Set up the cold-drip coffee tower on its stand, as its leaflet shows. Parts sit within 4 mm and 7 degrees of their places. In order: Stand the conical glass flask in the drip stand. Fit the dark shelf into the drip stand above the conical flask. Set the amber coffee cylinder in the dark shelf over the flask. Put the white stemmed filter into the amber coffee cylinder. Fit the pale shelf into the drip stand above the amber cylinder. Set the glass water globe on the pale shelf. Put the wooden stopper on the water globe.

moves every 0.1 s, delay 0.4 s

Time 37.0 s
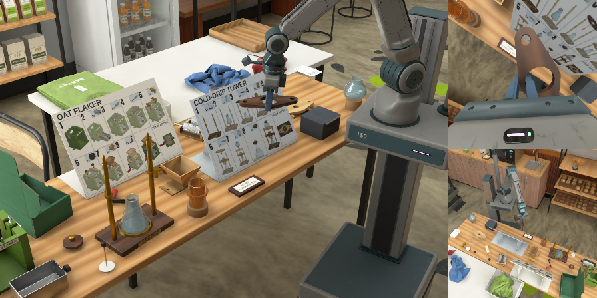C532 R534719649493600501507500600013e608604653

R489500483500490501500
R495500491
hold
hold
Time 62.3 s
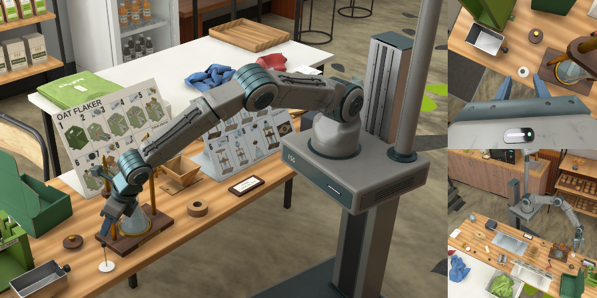C532 R421751536460591512527500596045e518655558

R494515501
R497508501
hold
hold
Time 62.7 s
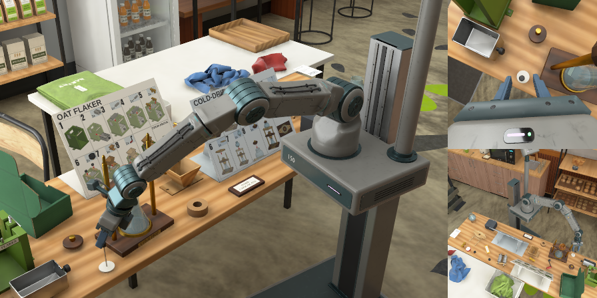C532 R417763538460591512527500596045e513665559

hold
hold
R500500500499500500460
R500500500499500500460
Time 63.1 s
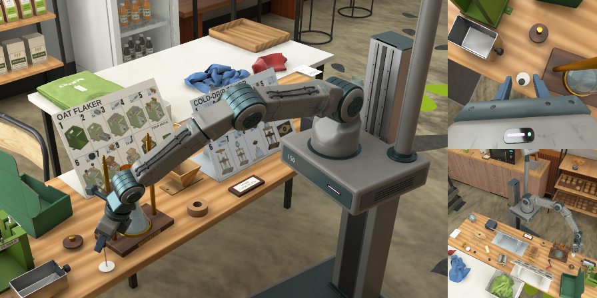C532 R416766538460591512527500596045e512669559

R500500500500500500463
hold
hold
hold
hold
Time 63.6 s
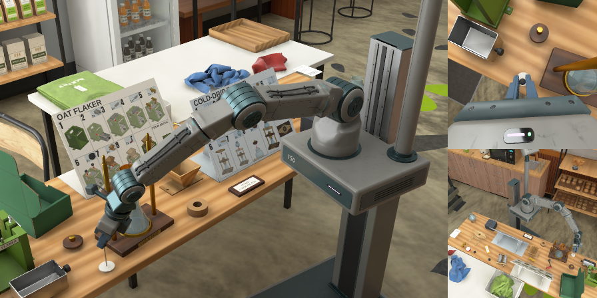C532 R416766538460591511527501596012e511669559

R500489500
R501477501
R503461502
R507453503500501500500
R511448505500502500500
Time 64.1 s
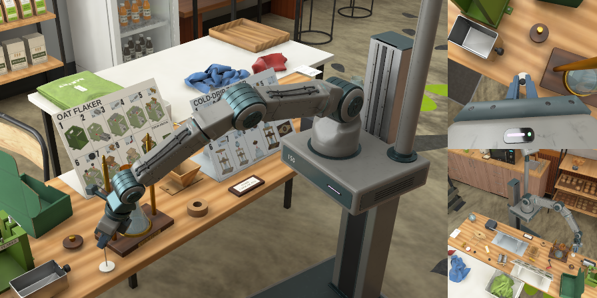C532 R416766538460591511527500596012e512669559

R514448508501502500500
R517448511501503500500
R518449513500504500500
R519450517500504499500
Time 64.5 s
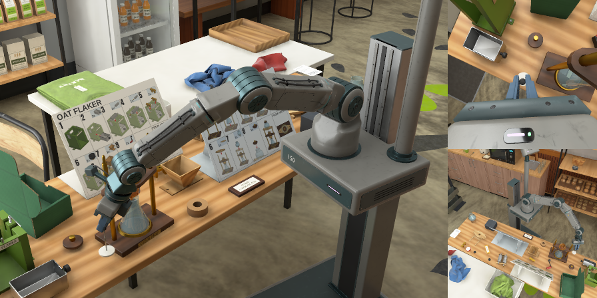C532 R418749539459591511528501596012e515658560

R518452520500504499500
R516453525500505500500
R514455529501506500500
R512460535501506499500
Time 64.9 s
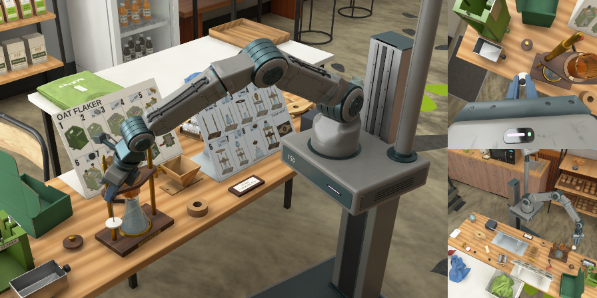C532 R425727544459590513532501595012e524641563

R507468541500507500500
R502482546500508500500
R498496546500508500500
R496505537500506500500
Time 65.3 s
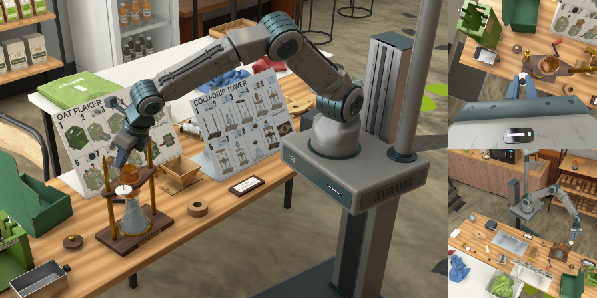C532 R431708555461590516539500592012e533626569

R497507525500504500500
R499504513
hold
hold
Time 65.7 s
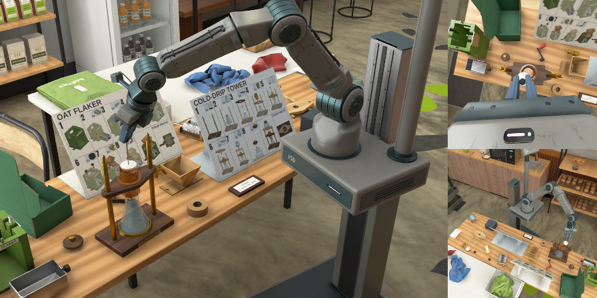C532 R431702573463591520549501587012e536620577

hold
hold
R498503500
R497507499501500500500
R498510499
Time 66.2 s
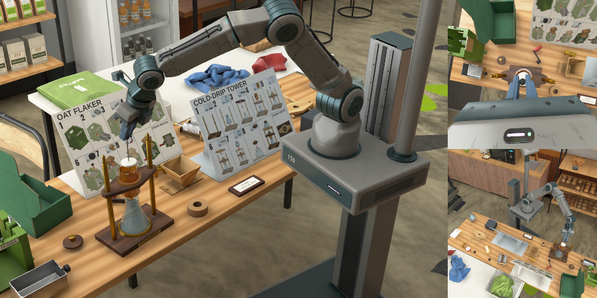C532 R431703578463591521551500586012e535619579

R499513500
R500517501
R500522500
R500527499
R500530499
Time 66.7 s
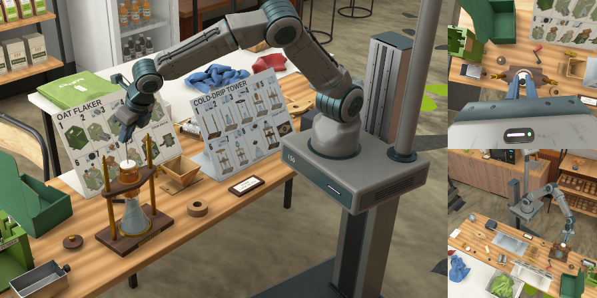C532 R430706578463590522551500586012e534621578

R500530500
R500528500
R500521500
R500514500
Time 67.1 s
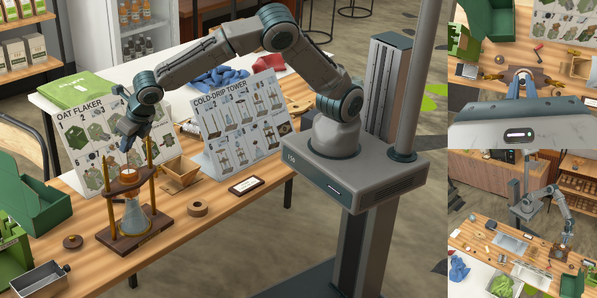C532 R430715578463590522551500586012e531624576

R500506501
hold
hold
hold
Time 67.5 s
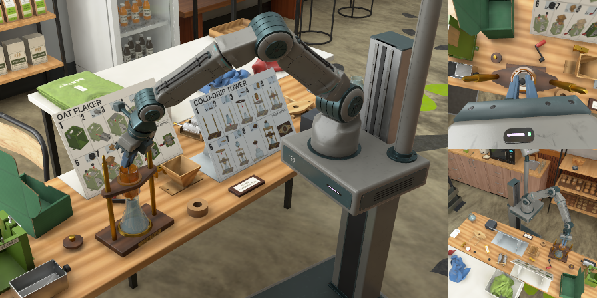C532 R430726578463590522551500586012e528628573

R500500500500500500524
hold
hold
hold
hold
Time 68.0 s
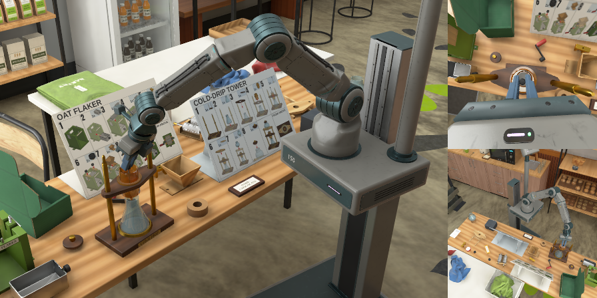C532 R430728578463590522551500586012e527629573

hold
R500489500
R501476501
R502461505500501499500
R504453512499503499500
R508453523499506499500
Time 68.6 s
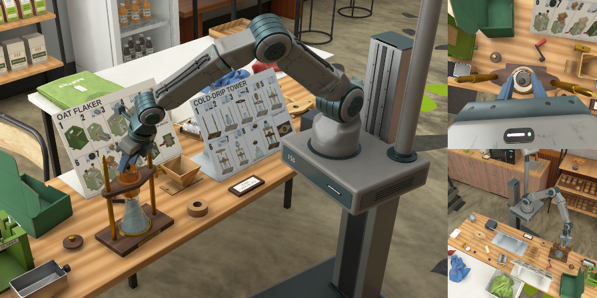C532 R430728578463590522551500586036e527629573

R514460534498509498500
R520469542498511497500
R523477546498512497500
R526485549498512497500
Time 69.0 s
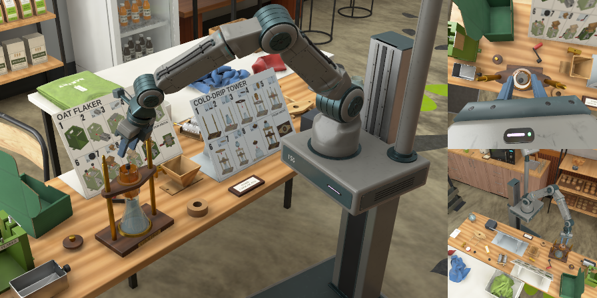C532 R431713580464591522552500585036e532623577

R528490549498512497500
R530494549498512497500
R531496548497512497510
R533498548497512497500
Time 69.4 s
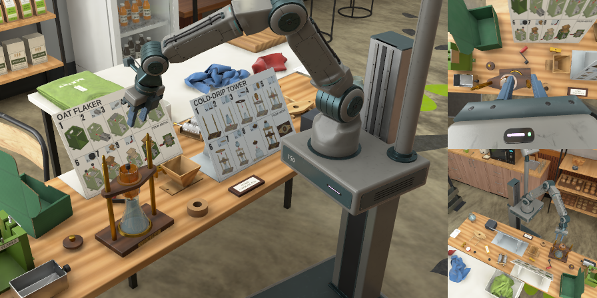C532 R438699597470592524565500576036e538614586

R533500547498512498520
R534502546498512498500
R534503545498511498510
R535504546497511498500
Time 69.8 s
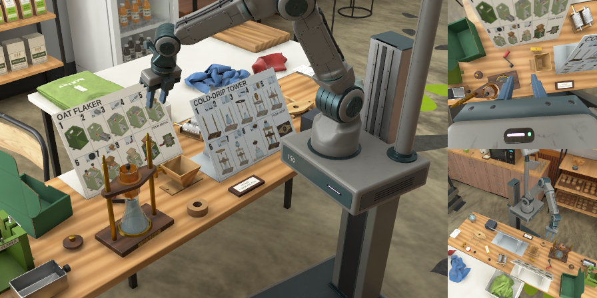C532 R450696618479594525577500564038e545608594

R535504546497512498510
R535505545498512498500
R535506544498511499510
R536507544498511499500
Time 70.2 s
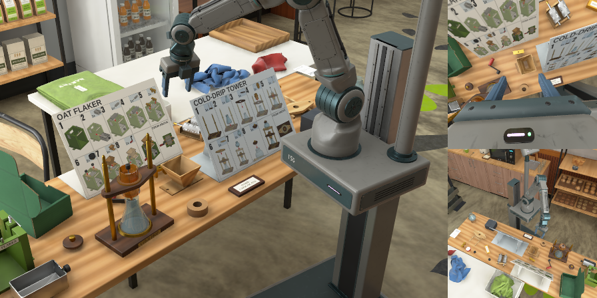C532 R464696638485596525587500550068e551604602

R536507544497511499510
R535508544497511499500
R535509543498511499509
R535509543498511499500
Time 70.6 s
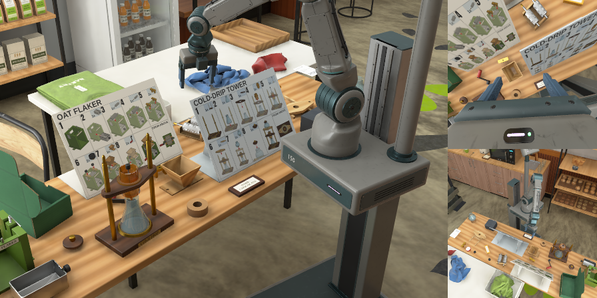C532 R479699657491597523594500535088e555601609

R535509543497511500500
R535509544497512500500
R535510544498512500500
R535511543498511499500
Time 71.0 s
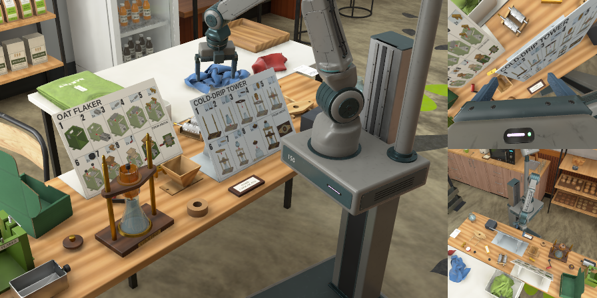C532 R494702676496598520598500519107e556601615

R534511543498511500500
R534511543497512500500
R534512543497512500500
R534513543498511500500
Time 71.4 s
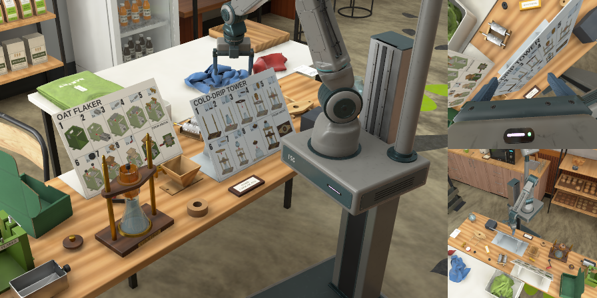C532 R508706695499599516600500502107e551603622

R534514543498511501500
R534514542498512501500
R534516542498513501500
R532518542498512501500
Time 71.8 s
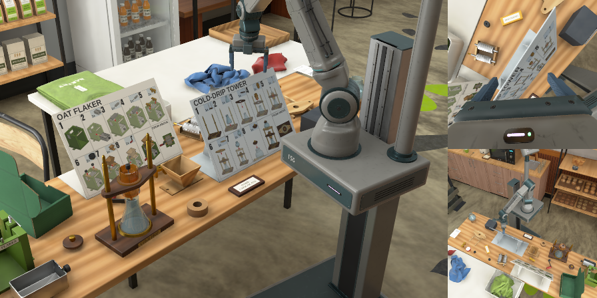C532 R523711713502599512599500485107e544607634

R532520542498512501500
R532521541498513501500
R532524539498513501500
R531527538498513502500
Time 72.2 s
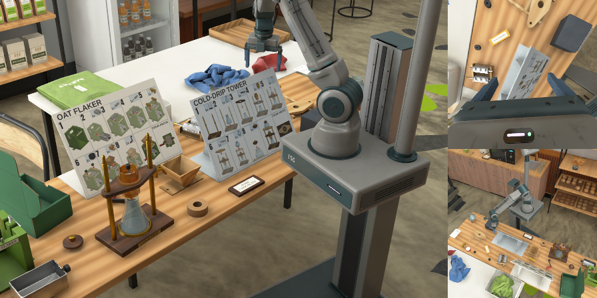C532 R537717731503600508595500468107e540615650

R531530536499513502500
R530533534499512501500
R528536532499512501500
R526540529499513501500
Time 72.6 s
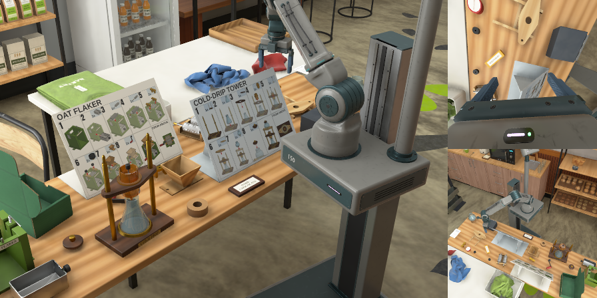C532 R550727749503600503587499451107e540626669

R525543527500513501500
R522544522500511501500
R518543518501510500500
R513535513501508500500
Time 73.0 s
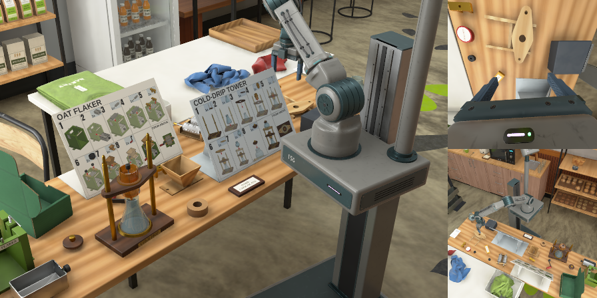C532 R563741763501600500577499436107e545642686

R509524508501505500500
R505512503501503500500
hold
hold
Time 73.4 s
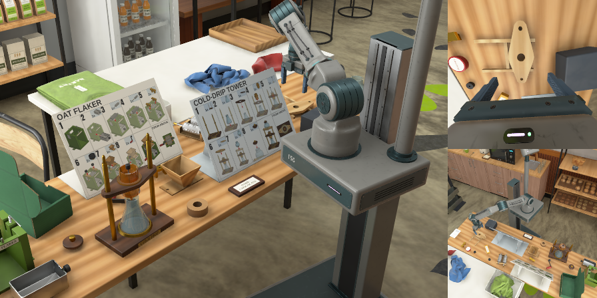C532 R572760773500600499565499424107e552658699

hold
hold
R500510501
R500522502
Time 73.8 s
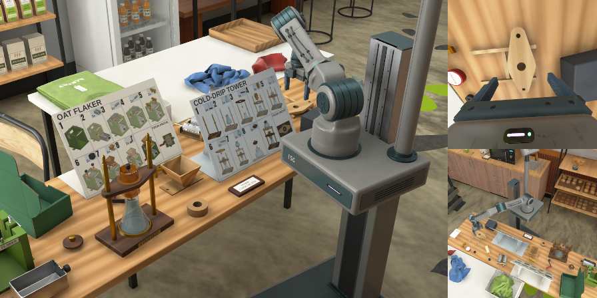C532 R575766775500600500560500420107e554664701

R502533503
R503536503
R503532503
R502524502
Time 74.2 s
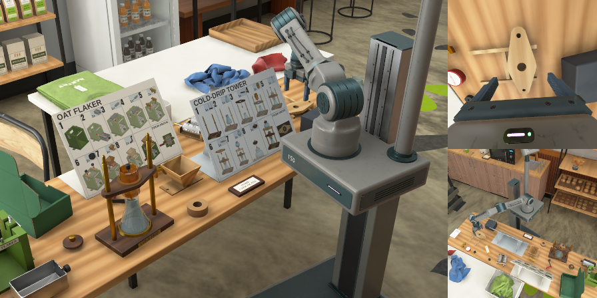C532 R575769775500600500561500420107e554665702

R501513501
hold
hold
hold
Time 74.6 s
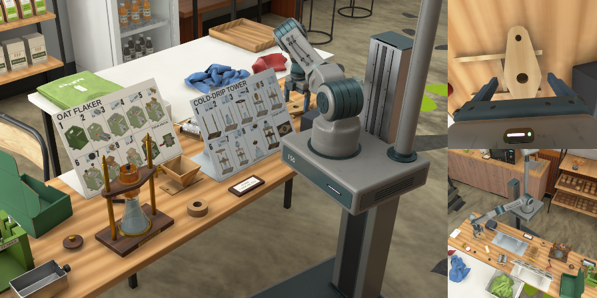C532 R576783777500600500561500421107e556675705

R500499500500500500460
R500499500500500500460
R500500500500500500460
R500500500500500500490
R500500500500500500490
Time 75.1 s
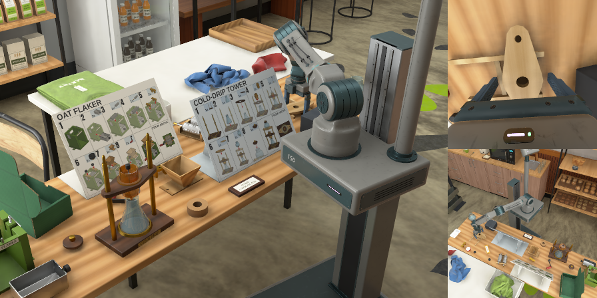C532 R576785777500600500561500420107e556677706

R500500500500500500490
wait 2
R500489500
R501476499501499501500
R502464494501497501500e495471493
R505459487500494500500
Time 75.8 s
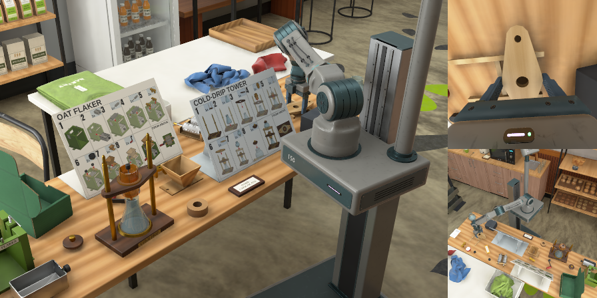C532 R576785777500600500561500420083e556677706

R507456478499490500500
R509455470499486500500
R507455464500484500500
R505457461500482499500
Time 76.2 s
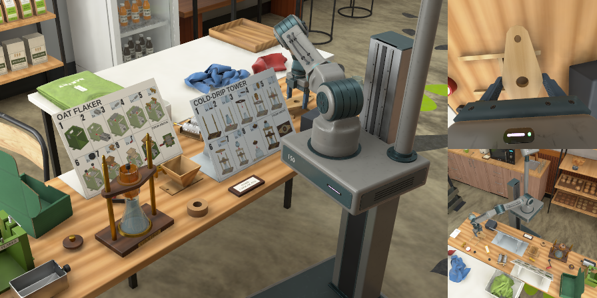C532 R576776776499600501562501422083e556670704

R501460459499481499500
R499462458499480500500
R494464458499480500500
R490466457499480499500
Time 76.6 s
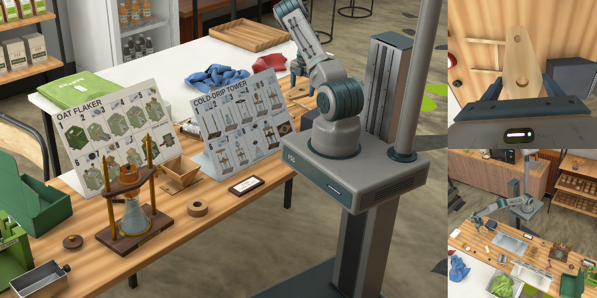C532 R580758765499600501575501434083e554649696

R485469457499480499500
R481472457500480500500
R478475457500480500500
R474477456499480500500
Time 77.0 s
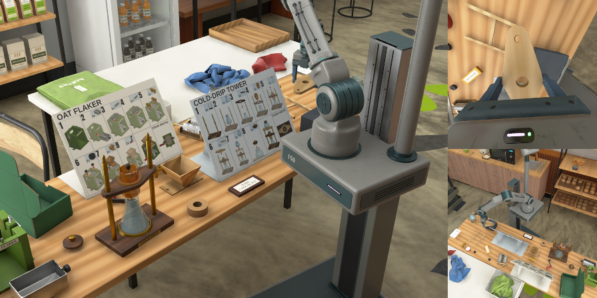C532 R579741748499600500591501458083e555629681

R470478457499480500500
R468480457499480500500
R466482457500481500500
R465484458500481500500
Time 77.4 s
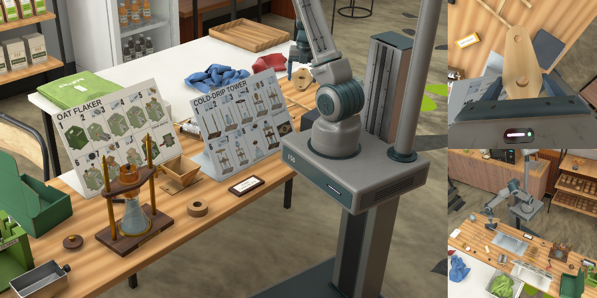C532 R572729730499600500599501486083e556614663

R463485459500481500500
R463486459499481500500
R462487459499481500500
R462488459500482500500
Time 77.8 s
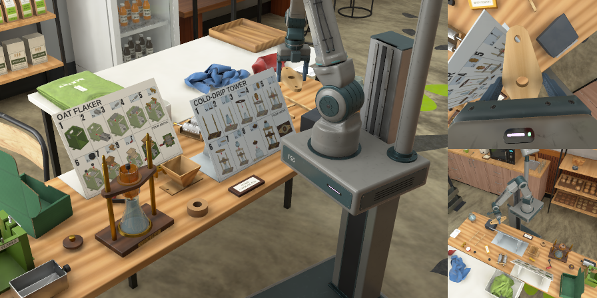C532 R559721711499600500599501514083e561604644

R461488460500482500500
R461489460500481500500
R461490460499481500500
R461491459499482500500
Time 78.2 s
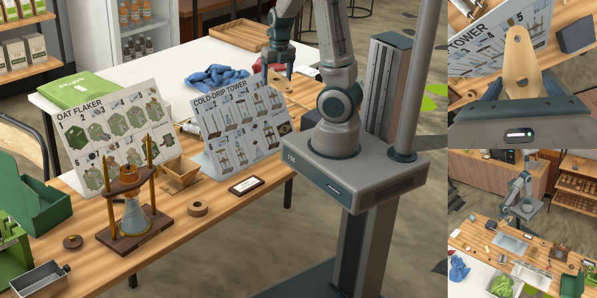C532 R543715694500600499591501541083e568599631

R462490459500482500500
R462491459500481500500
R462491459500481501500
R462492459499481501500
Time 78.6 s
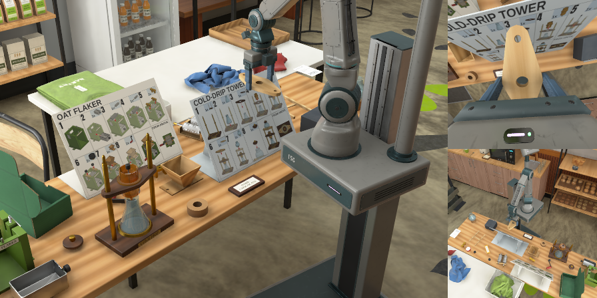C532 R527710676500600500577500564083e574597624

R463491458499481500500
R464492457500480500500
R465492458500480500500
R466492458500481500500
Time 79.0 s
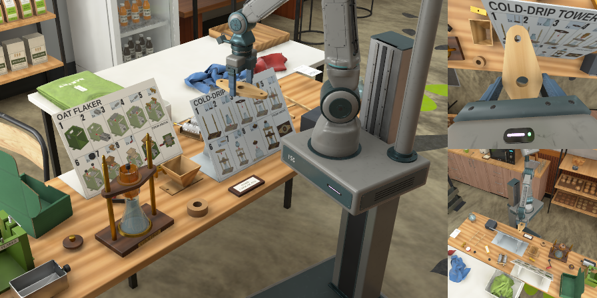C532 R511706659500600500556500583083e574597621

R466493458499481500500
R467494458499480501500
R468495458500480501500
R469496458500480500500
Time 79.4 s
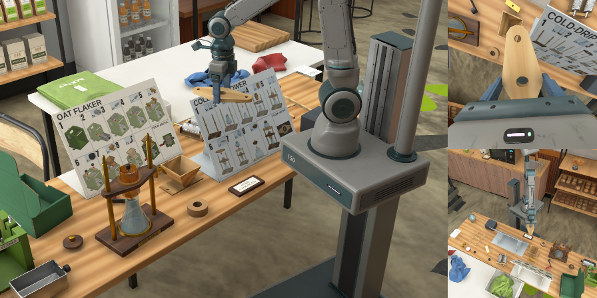C532 R496703640501600500530500595083e568598618

R469497458500480500500
R468497459500481501500
R469498459500481501500
R470499458499480500500
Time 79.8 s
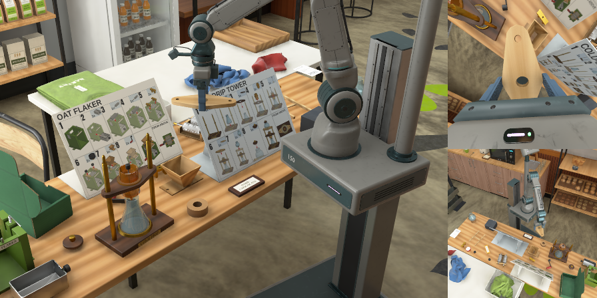C532 R482700622500600500502500600083e560599615

R470502459500480500500
R469503459500481501500
R469504459500481501500
R469505460500481500500
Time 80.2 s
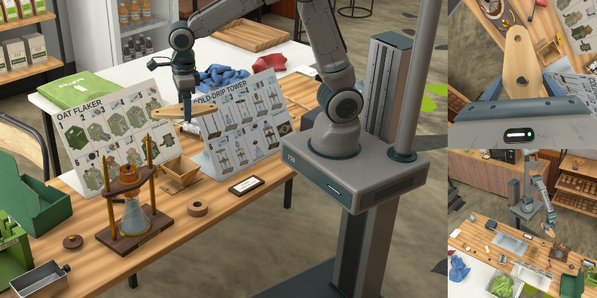C532 R469699604500600500473500596083e549603610

R469507461500481500500
R471507464499482500500
R478506472499486501500
R484505481500491501500
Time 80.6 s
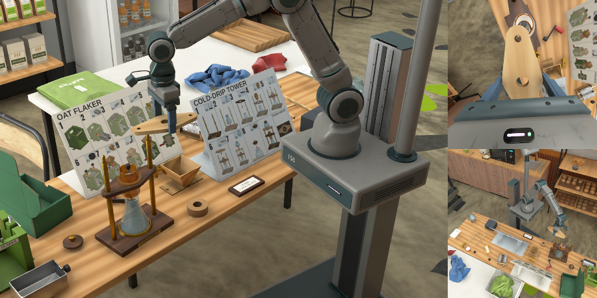C532 R456701587501600500447500585083e537610605

R492503490
R498501496500499500500
hold
hold
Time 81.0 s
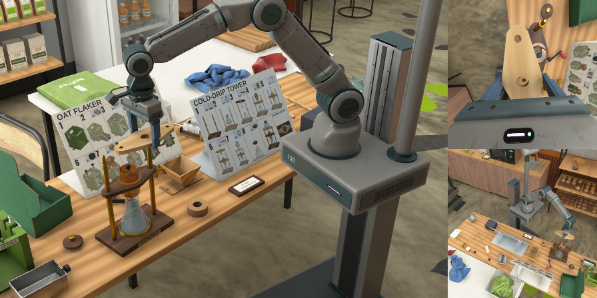C532 R445704571501600500427501568083e525619599

hold
hold
R492500507
R483500514
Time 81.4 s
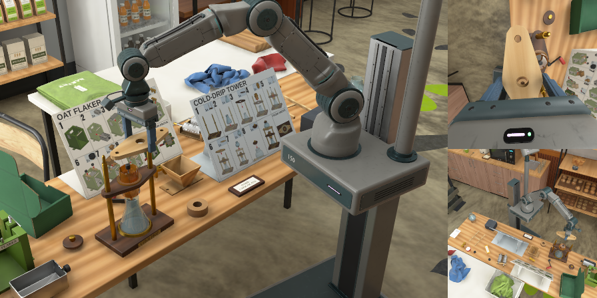C532 R443705569501600500424500565083e523621597

R477502519
R476502519
R482505515500500501500
R489509510
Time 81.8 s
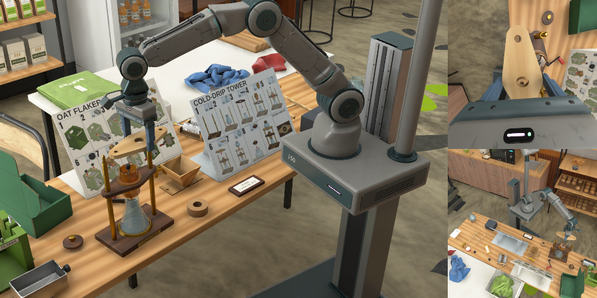C532 R441705570501600500425500566083e522622598

R495511504
R498511501
R500513500
R500514500
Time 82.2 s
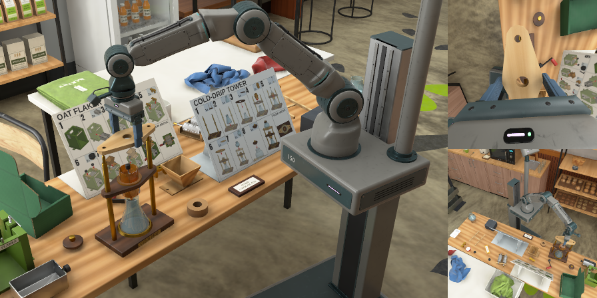C532 R432707577500600500425500566083e516628600

R500513500
R500510500
R500506500
hold
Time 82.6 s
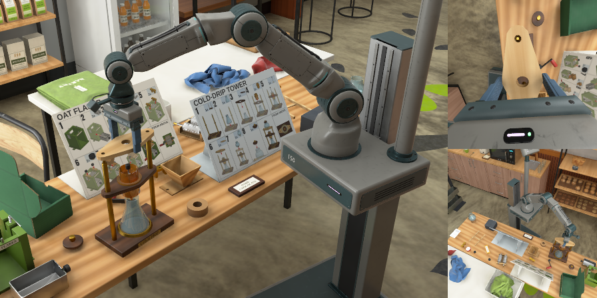C532 R431712578500600500425500566083e514630600

hold
R500500500
R500502500
R501504500
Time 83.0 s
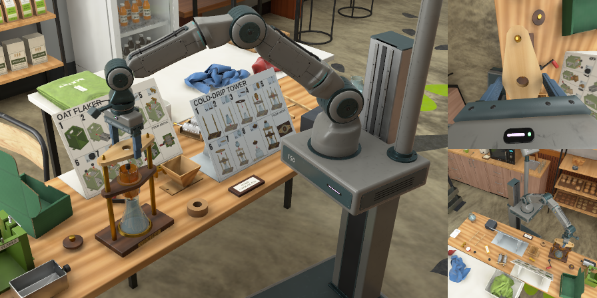C532 R431716578500600500425500566083e513631600

R500500500
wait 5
R500500500500500500521
hold
hold
hold
R500489501
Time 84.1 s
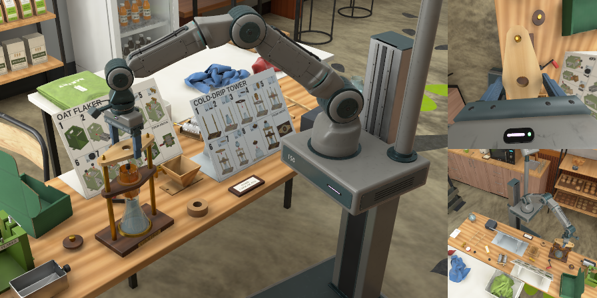C532 R431716578500600500425500566083e513631600

R501477501500501500500
R506468506500503500500
R512467512500506500500
R520468523499511501500
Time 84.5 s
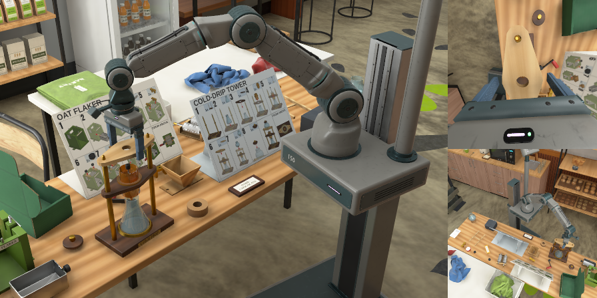C532 R431715578500600500425500566104e513631600

R529473532499515501500
R534480539499517501500
R536487540499517501497
R536494541499517501500
